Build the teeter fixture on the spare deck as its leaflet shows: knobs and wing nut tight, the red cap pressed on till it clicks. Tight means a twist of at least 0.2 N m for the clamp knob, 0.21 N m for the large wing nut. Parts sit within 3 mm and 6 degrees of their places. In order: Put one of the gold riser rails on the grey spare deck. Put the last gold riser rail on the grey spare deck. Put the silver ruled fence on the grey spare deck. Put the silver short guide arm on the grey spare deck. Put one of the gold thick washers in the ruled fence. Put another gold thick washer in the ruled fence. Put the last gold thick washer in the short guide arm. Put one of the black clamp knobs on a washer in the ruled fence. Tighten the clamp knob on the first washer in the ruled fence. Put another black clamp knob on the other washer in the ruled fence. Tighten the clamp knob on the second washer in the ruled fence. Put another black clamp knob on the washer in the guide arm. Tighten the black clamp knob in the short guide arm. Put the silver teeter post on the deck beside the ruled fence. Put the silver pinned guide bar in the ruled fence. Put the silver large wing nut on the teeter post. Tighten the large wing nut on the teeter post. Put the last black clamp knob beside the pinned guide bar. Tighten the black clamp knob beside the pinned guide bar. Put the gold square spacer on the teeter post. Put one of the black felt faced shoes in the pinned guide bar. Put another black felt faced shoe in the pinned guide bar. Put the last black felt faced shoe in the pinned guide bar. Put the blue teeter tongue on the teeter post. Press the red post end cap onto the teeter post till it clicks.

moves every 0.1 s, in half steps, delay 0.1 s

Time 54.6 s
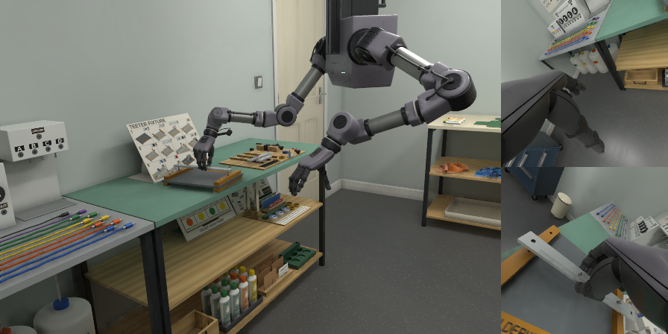C515 R445617691493600502457499410020t515530624i522565625m505565625r488543556l472540551e536565714 L544603556500600500599500517096t515512623i526395624m505394625r484394622l460398603e643529539

R499506502
hold
hold
hold
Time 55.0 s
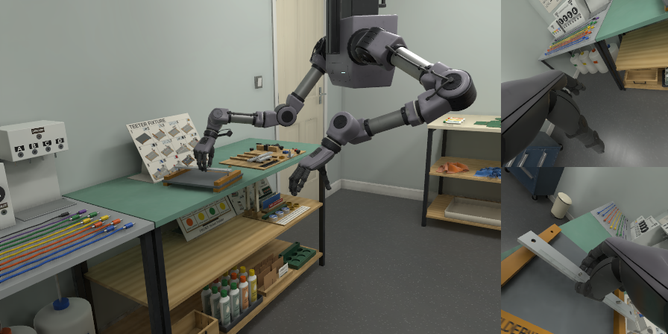C515 R445618691494600502456499410020t515529624i522565625m505565625r488543556l472540551e536565714 L544603556500600500599500517096t515512623i526395624m505394625r484394622l460398603e643529539

hold
R498500499
hold
hold
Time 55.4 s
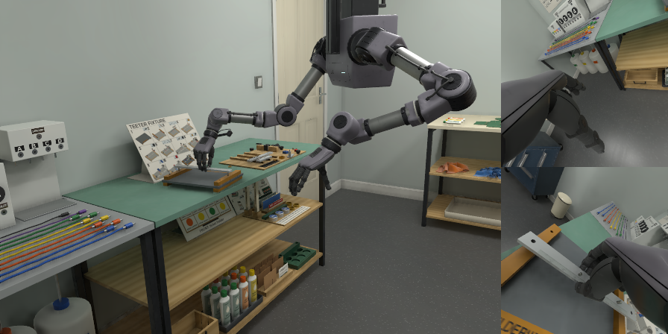C515 R445618691493600502456499410020t515529624i522565625m505565625r488543556l472540551e536565714 L544603556500600500599500517096t515512623i526395624m505394625r484394622l460398603e643529539

hold
R501500498
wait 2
R502500501
hold
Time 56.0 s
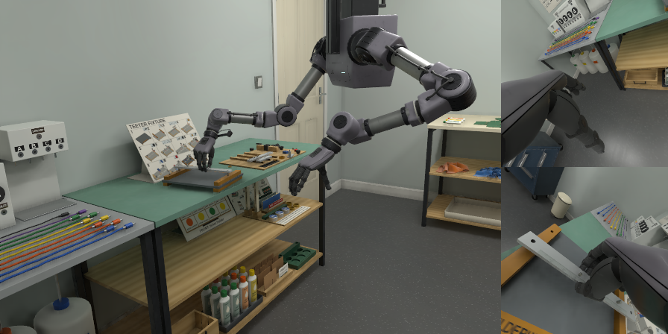C515 R445618691493600502457499410020t515529624i522565625m505565625r488543556l472540551e536565714 L544603556500600500599500517096t515512623i526395624m505394625r484394622l460398603e643529539

R499500502
hold
hold
hold
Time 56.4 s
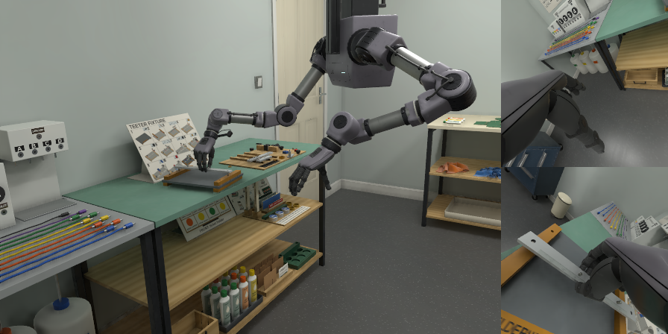C515 R445618691493600502457499410020t515529624i522565625m505565625r488543556l472540551e536566714 L544603556500600500599500517096t515512623i526395624m505394625r484394622l460398603e643529539

R498500499
R498502499
hold
R500500500
R500500500
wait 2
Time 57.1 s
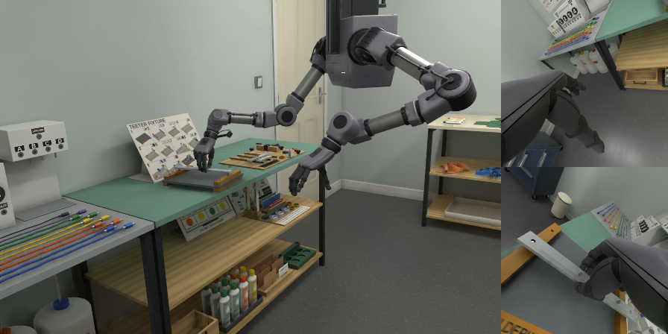C515 R445619691493600502457499410020t515529624i522565625m505565625r488543556l472540551e536565714 L544603556500600500599500517096t515512623i526395624m505394625r484394622l460398603e643529539

R500502500t502526490i499486495
R500506500502500501500
R500510500
R501510498
R500510500501500503500
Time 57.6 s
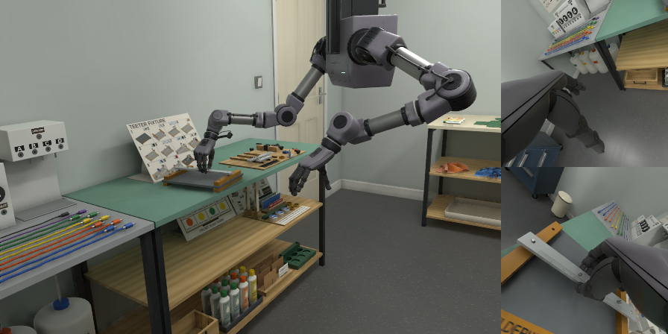C515 R445620691493600503457500410020t515529624i522564625m505565625r488543556l472540551e536565713 L544603556500600500599500517096t515512623i526395624m505394625r484394622l460398603e643529539

R500510500
R500510500
R498506499
R500504500
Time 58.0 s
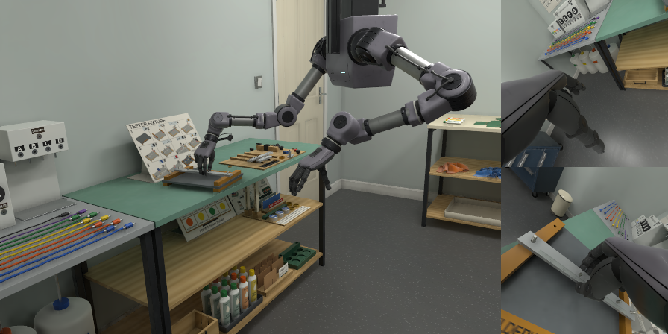C515 R445623691492600503456499410020t515529624i522564625m505565625r488543556l472540551e536566713 L544603556500600500599500517096t515512623i526395624m505394625r484394622l460398603e643529539

R500498500
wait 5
R498500499t503523493i499489497m500489496
Rt501510498i500495499m500495499
Rt500499500i500501500m500501500
hold
Ri500501500
Rt500500499i500501500m500501500
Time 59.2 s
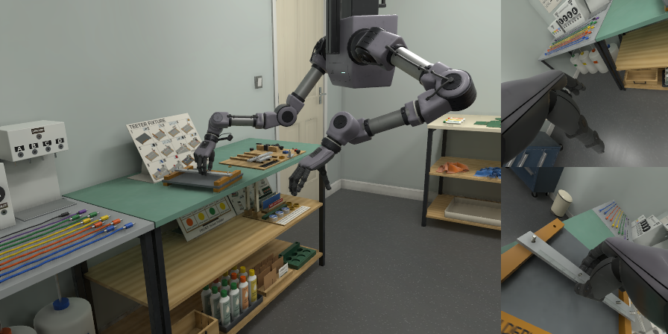C515 R445622691492600503456500410024t515527624i522566625m505566625r488543556l472540551e536566713 L544603556500600500599500517096t515512623i526395624m505394625r484394622l460398603e643529539

Rt500499500i500502500m500502500
Rt500495500i500505500m500505500r500499502l500499502
Rr500499505l500499504
Rt500497500i500503500r500499505l500499504
Rr500499505l500499505
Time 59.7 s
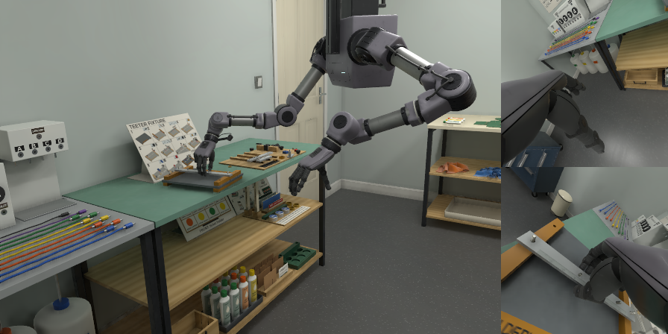C515 R445623691492600503457499410033t515523624i523570625m505571625r488542559l473539554e536566713 L544603556500600500599500517096t515512623i526395624m505394625r484394622l460398603e643529539

R500488500r500499505l500499504
R500474500r500499504l500499504
R502460501r500499503
R502452501
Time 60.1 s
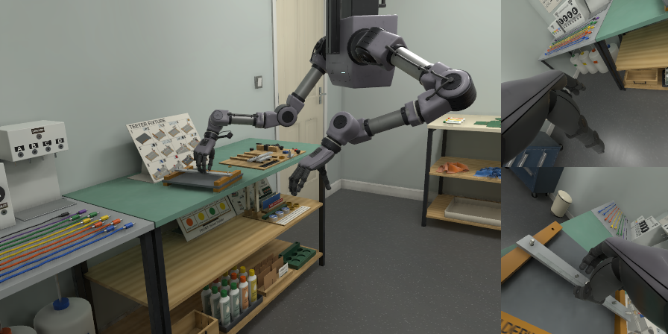C515 R445619691492600503456499410033t515522624i523571625m505571625r489541565l473538559e537566713 L544603556500600500599500517096t515512623i526395624m505394625r484394622l460398603e643529539

R500464500
hold
R500498500
hold
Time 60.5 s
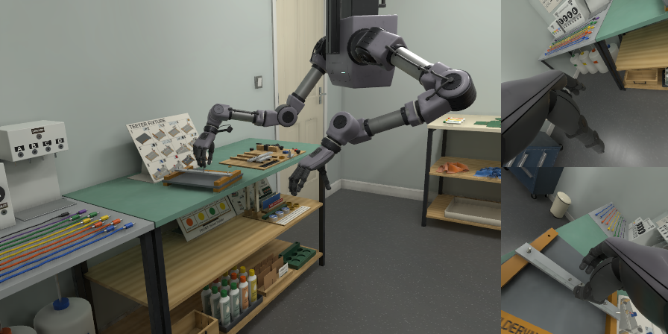C515 R445613691492600503457499410033t515522624i523571625m505571625r489540566l473538559e537566713 L544603556500600500599500517096t515512623i526395624m505394625r484394622l460398603e643529539

R501500503m500499500
R520498524499514497500
R543496552499532497500t501507499i500497500m500496499r500500499l500500499
R562498573499544497500t500501500i500499500m500498500r500500501l500500501
R569498582498550499500t500503500i500499500m500498499r500499500l500500499
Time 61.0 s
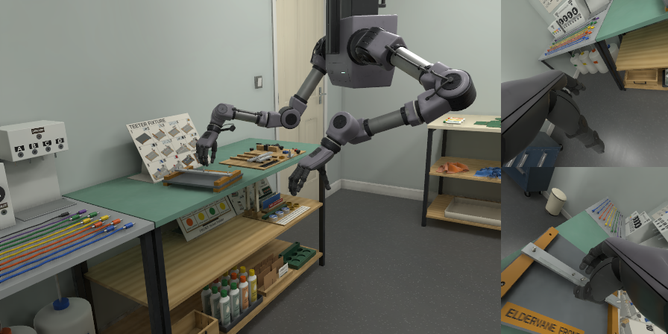C515 R449612696494600504447500415032t515523624i523570625m505570625r489540566l473538559e543570717 L543603556500600500599500517096t515512623i526395624m505394625r484394622l460398603e643529539

R569498582498550499500t501509498i500495499m500495498r500500498l500500498
R570500585499552497500t500500501i500499500m500501500r500500501l500499500
R568502584497552497500t500503500i500498500m500499500r500501500l500500501
R568500584498552499500t499495502i500502501m500503502r500500501
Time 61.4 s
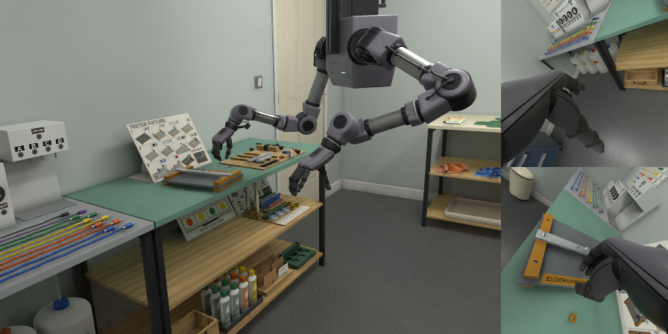C515 R465612714496600504419500441021t516530623i522566625m505566624r489540565l473537558e564578729 L544603556500600500599500517096t515512623i526395624m505394625r484394622l460398603e643529539

R570500585498550499500m500502501
R569502582498550499500t500497500
R568502584498552499500i500501500
R570500585498552499500
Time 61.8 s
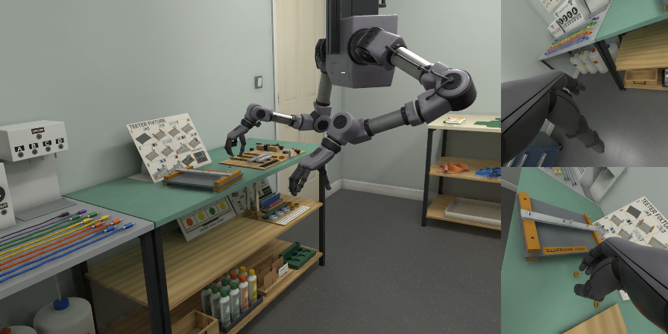C515 R480612732498600503403499476028t515526625i522568626m505569625r489540566l473538560e583578745 L544603556500600500599500517096t515512623i526395624m505394625r484394622l460398603e643529539

R571500583498550499500
R569500582498550499500
R569502582496552498500
R569502582496550498500
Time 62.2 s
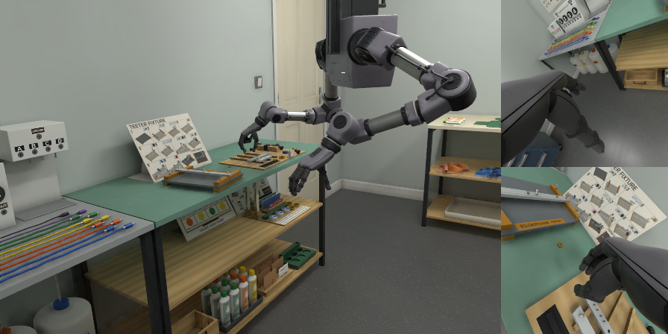C515 R495612750500600502401499514029t515525624i522569625m505569626r489540566l473538560e599569763 L544603556500600500599500517096t515512623i526395624m505394625r484394622l460398603e643529539

R564500578498548499500
R554500567499542502500
R543500552499534502500
R536500542500526500500
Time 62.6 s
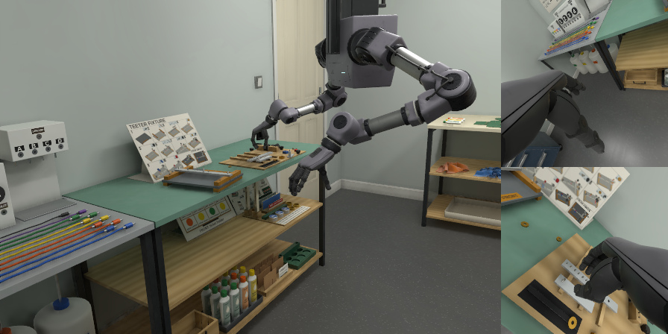C515 R509612767500600500412500547029t515525624i522569625m505569626r489540566l473538560e608551782 L544603556500600500599500517096t515512623i526395624m505394625r484394622l460398603e643529539

R521500527500516500500
hold
hold
hold
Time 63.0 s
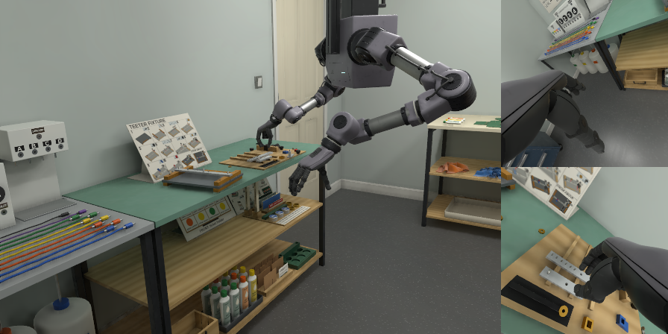C515 R514612773499600500418499558029t515525624i522569625m505569626r489540566l473538560e607541790 L544603556500600500599500517096t515512623i526395624m505394625r484394622l460398603e643529539

R494530493
R489558484
R492564479
R493554490500500500500
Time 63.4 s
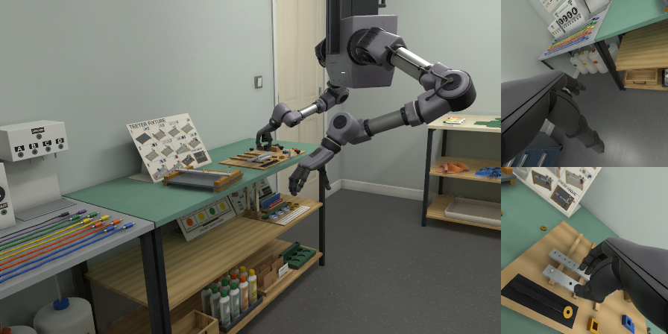C515 R513618771500600500418500558029t515525624i522569625m505569626r489540566l473538560e611553780 L544603556500600500599500517096t515512623i526395624m505394625r484394622l460398603e643529539

R496542498
R499530497
R501516498
hold
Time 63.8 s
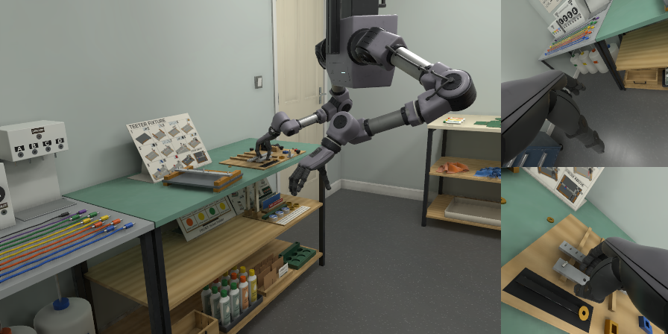C515 R512628770500600500418500558029t515525624i522569625m505569625r489540566l473538560e611562769 L544603556500600500599500517096t515512623i526395624m505394625r484394622l460398603e643529539

hold
hold
Rt500503500i500496500m500498500
Rt500506500i500495500m500496500
Rt500504500i499495500
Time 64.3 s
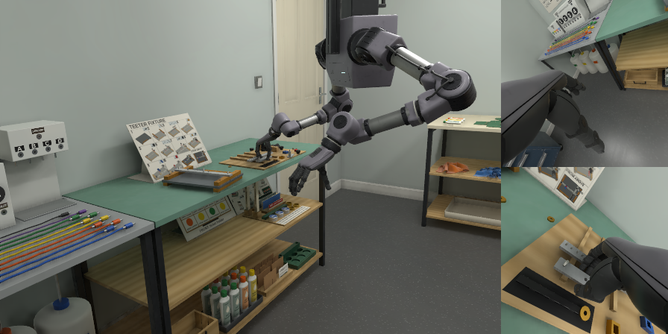C515 R512628770499600500418499558026t515526624i522567625m505567625r489540566l473538560e612562768 L544603556500600500599500517096t515512623i526395624m505394625r484394622l460398603e643529539

Rt500504500i499494500m500496500
Rt500501500i500499500m500501500
Rt501509498i500496499m500497499r500500499l500500499
Rt502517495i499492497m500494497r500500497l500500497
Rt502521492i499489496m500491496
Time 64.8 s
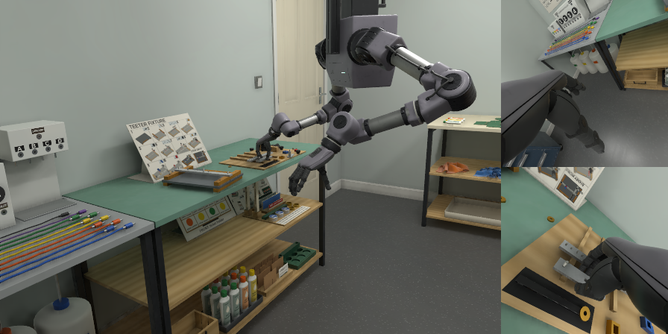C515 R512628770499600500418499558021t515528624i522564626m505565625r489540566l473538559e612562768 L544603556500600500599500517096t515512623i526395624m505394625r484394622l460398603e643529539

R496482498498498499500t502520493r500500497
R489446495500492500500t502520493i499488496m500490497r500500497l500500498
R471420487500480500500t502520494l500500498
R452414475500468500500r500500497l500500498
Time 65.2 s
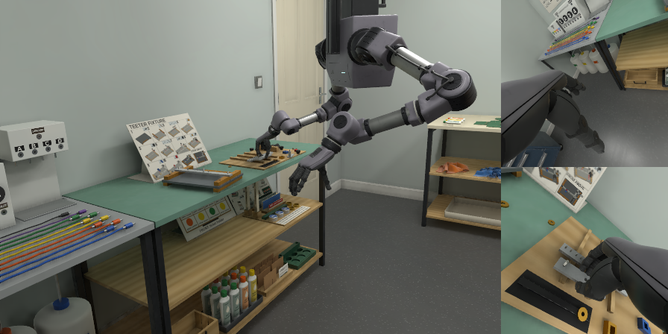C515 R511623769499600500417500556018t515530624i522564625m505564624r489540562l473538556e611560772 L544603556500600500599500517096t515512623i526395624m505394625r484394622l460398603e643529539

R433434464500456500500r500501497l500500498
R415464454498444499500
R408488451498438499500r500501498l500501498
R403496447500434500500
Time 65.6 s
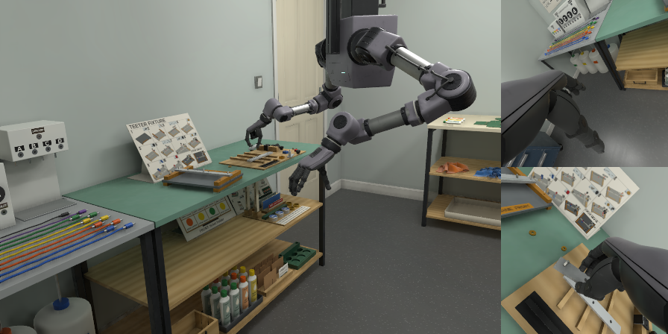C515 R497610762500600500404500527018t515530624i522564625m505564625r488541558l473538554e600556780 L544603556500600500599500517096t515512623i526395624m505394625r484394622l460398603e643529539

R402498449500434500500r500501498l500501498
R402500449500434500500
R402500449499434502500
R401498448499434502500r500501499l500501499
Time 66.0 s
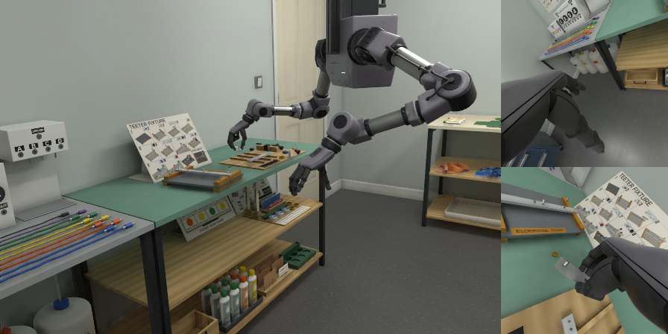C515 R476610751501600500402501479018t515530624i522564625m505564625r488542556l473539552e580566768 L544603556500600500599500517096t515512623i526395624m505394625r484394622l460398603e643529539

R410498452499438502500
R419498456500444500500
R431498463502452501500
R446498470501462503500
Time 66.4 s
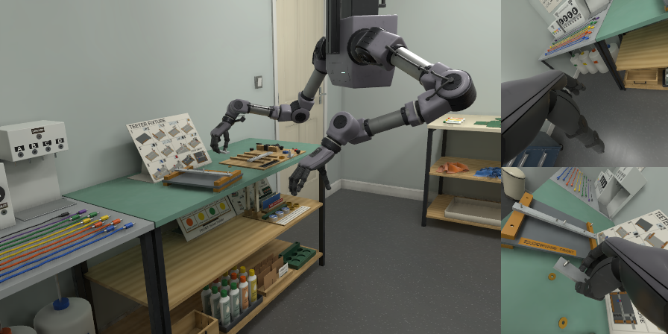C515 R457610740501600499422500437018t515530624i522564625m505564625r488543555l472540551e554567754 L544603556500600500599500517096t515512623i526395624m505394625r484394622l460398603e643529539

R467500481499476502500
R486500492500490500500
hold
hold
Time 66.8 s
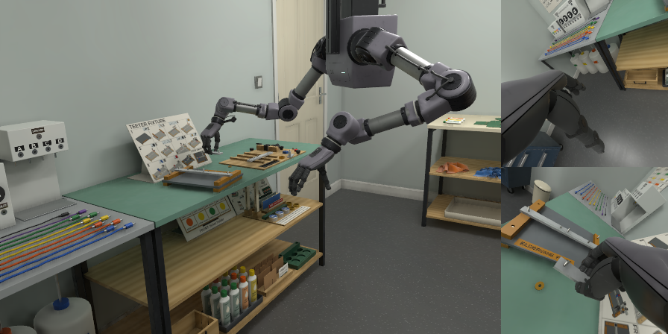C515 R448609736501600499436500423018t515530624i522564625m505564625r488543555l472540551e541564747 L544603556500600500599500517096t515512623i526395624m505394625r484394622l460398603e643529539

hold
B504499504
B515495516
B529491533
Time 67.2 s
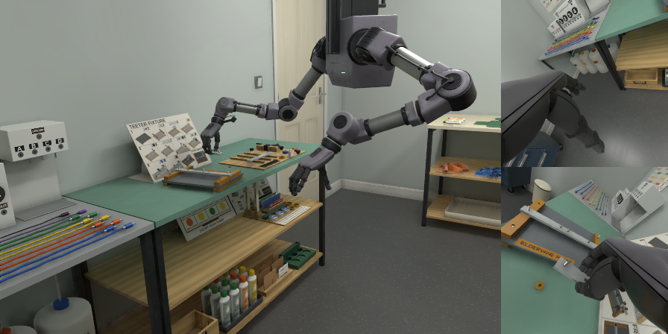C515 R448610735501600500436500423018t515530624i522564625m505564625r488543555l472540551e541564747 L544603556500600500599500517096t515512623i526395624m505394625r484394622l460398603e643529539

B543487548
B551485556
B552485557
B548486554
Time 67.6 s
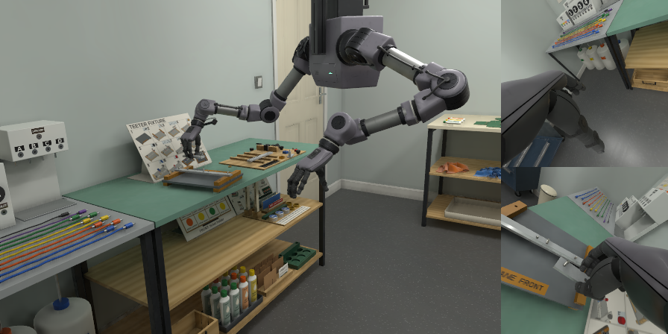C515 R423609716500600500446500416018t515530624i522564625m505564625r488543555l472540551e514564740 L541603551500600500595500530096t515512623i526395624m505394625r484394622l460398603e642529547

B539488544
B525492528
R505502502
hold
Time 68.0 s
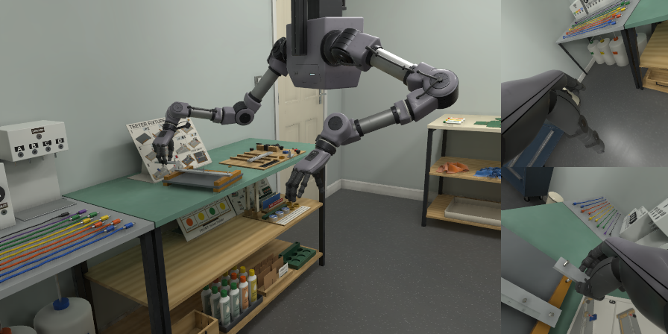C515 R399609693501600500458500409018t515530624i522564625m505564625r488543555l472540551e487564729 L538603545500600500591500542096t515512623i526395624m505394625r484394622l460398603e639529554

hold
hold
hold
hold
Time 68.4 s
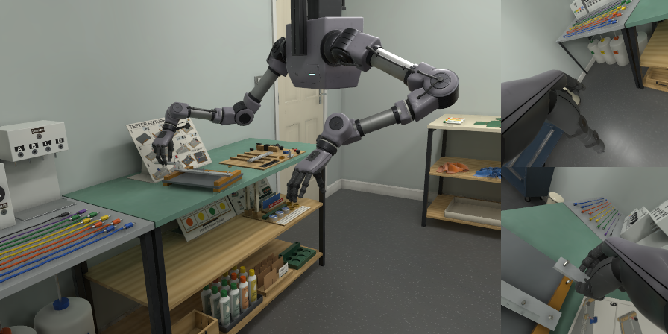C515 R400609694501600500458500409018t515530624i522564625m505564625r488543555l472540551e487564729 L539603545500600500591500542096t515512623i526395624m505394625r484394622l460398603e640529554

R503502499
R517514492501500503500
R529528484502500505500
R525534487500500504500
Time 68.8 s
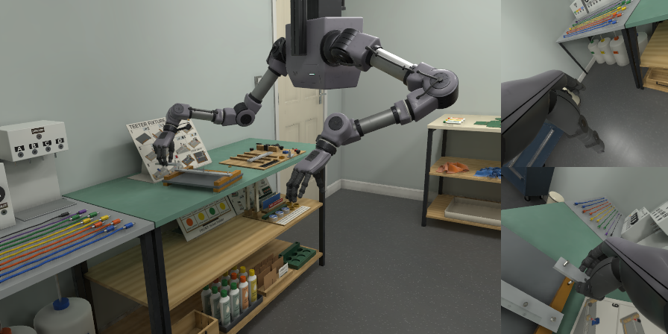C515 R402611692499600500458500409018t515530624i522564625m505564625r488543555l472540551e489565729 L539603545500600500591500542096t515512623i526395624m505394625r484394622l460398603e640529554

R510528493
R500512500
hold
hold
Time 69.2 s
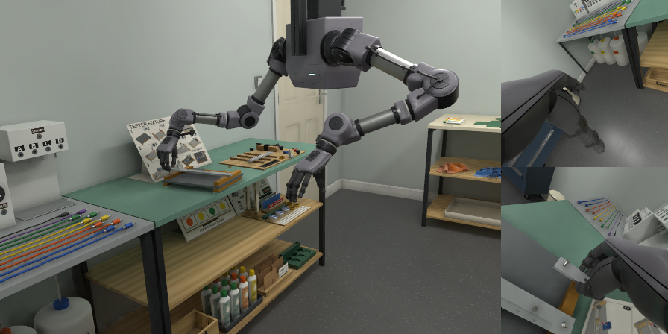C515 R405616691498600500458499409018t515530624i522564625m505564625r488543555l472540551e493568728 L539603545500600500591500542096t515512623i526395624m505394625r484394622l460398603e640529554

hold
R497500501
R497502501
R499504502
R499506502502500501500
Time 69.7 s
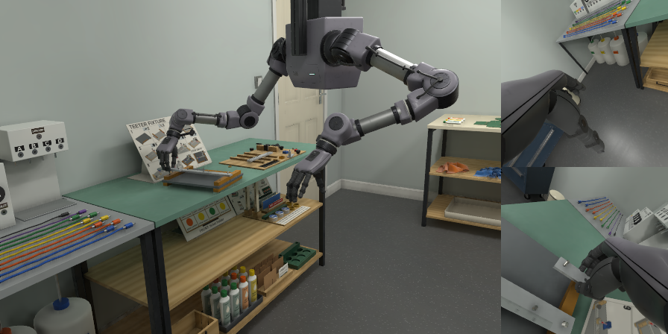C515 R404616691498600500458499409018t515530624i522564625m505564625r488543555l472540551e492568728 L539603545500600500591500542096t515512623i526395624m505394625r484394622l460398603e640529554

R500510500
R500510500
R500510500
R500512500
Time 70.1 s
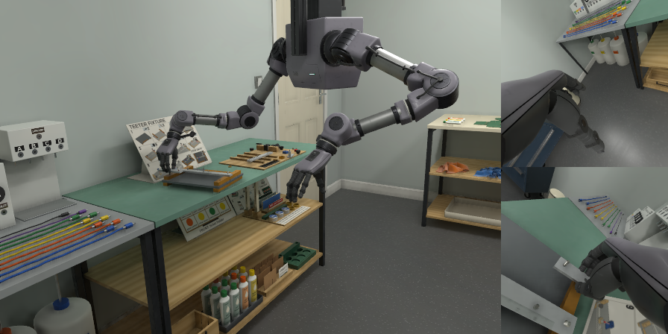C515 R405618692498600501458500409018t515530624i522564625m505564625r488543555l472540551e493568728 L539603545500600500591500542096t515512623i526395624m505394625r484394622l460398603e640529554

R500512500
R500510500
R498510499
R498510499
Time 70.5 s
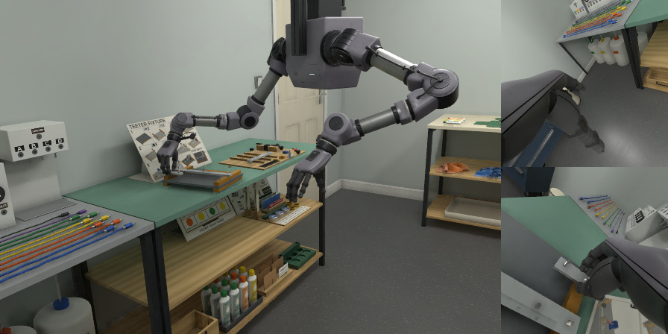C515 R405621692498600501458500409018t515530624i522564625m505564625r488543555l472540551e493568727 L539603545500600500591500542096t515512623i526395624m505394625r484394622l460398603e640529554

R500510500
R500500500
hold
R500500500
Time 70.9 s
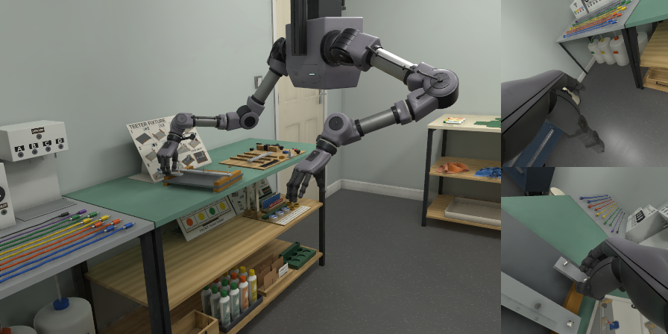C515 R404621692498600501458500409018t515530624i522564625m505564625r488543555l472540551e493568727 L539603545500600500591500542096t515512623i526395624m505394625r484394622l460398603e640529554

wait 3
Rt501511497i500495499m500495498
Rt500499500i500499500m500499500
Ri500501500m500501500
hold
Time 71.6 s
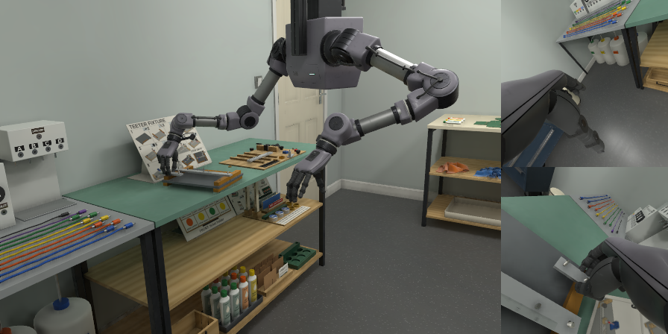C515 R404621692498600501458500409020t515529624i522564626m505564625r488543555l472540551e493568727 L539603545500600500591500542096t515512623i526395624m505394625r484394622l460398603e640529554

Rt500500499i500501500m500501500
Rt500499500i500501500m500501500
Rt500496500i500505500m500505500
Rt500495500
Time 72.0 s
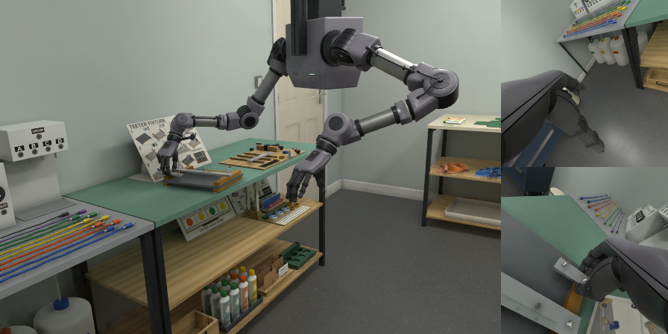C515 R404621692498600501458500409023t515527624i522565626m505565625r488543555l472540551e493568727 L539603545500600500591500542096t515512623i526395624m505394625r484394622l460398603e640529554

Rt500497500m500503500
Ri500501500
R500494500r500498504l500499504
R500482500r500499505
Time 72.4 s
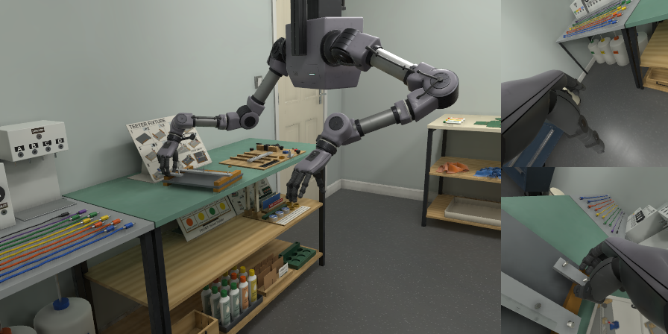C515 R404621692497600501458500409031t515523624i523570626m505570625r488543555l472540551e493568727 L539603545500600500591500542096t515512623i526395624m505394625r484394622l460398603e640529554

R500468500r500499505l500499505
R502458501r500499506l500499504
R502464501r500499505l500499504
R500482500r500499504
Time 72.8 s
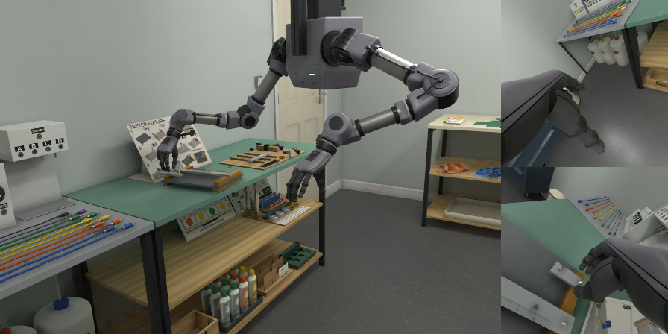C515 R405615691497600501458500409031t515524624i523570626m505570625r488541561l473538556e493568729 L539603545500600500591500542096t515512623i526395624m505394625r484394622l460398603e640529554

Rr500500502l500500502
Rl500500501
Rr500500501
Rt500499500i500502500
Rt500492502i501510502m500491494
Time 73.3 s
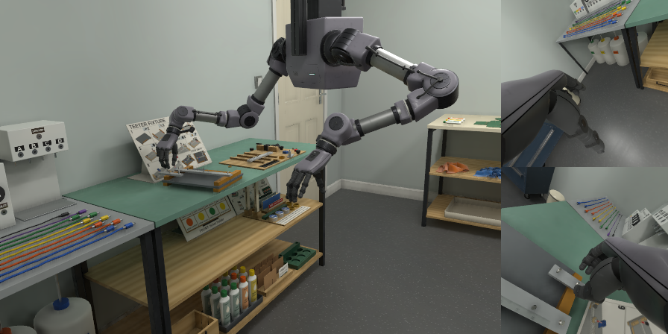C515 R405613692498600501458500409031t515524624i523570626m505570625r489540566l473538559e493567729 L539603545500600500591500542096t515512623i526395624m505394625r484394622l460398603e640529554

Rt500479502i502522502m500478477
Rt500471500i503529499m500476462
Rt500472497i502523497m500485461
Ri501514497m500496475
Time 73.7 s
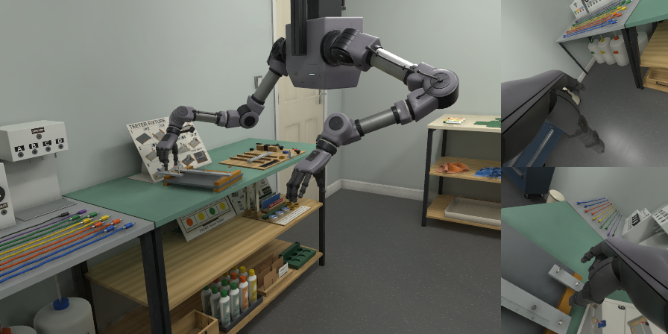C515 R405613691498600501458500409055t515500626i525595627m505546595r489540566l473538559e492567729 L539603545500600500591500542096t515512623i526395624m505394625r484394622l460398603e640529554

Rm500498489
Rm500499494
Rm500499495
hold
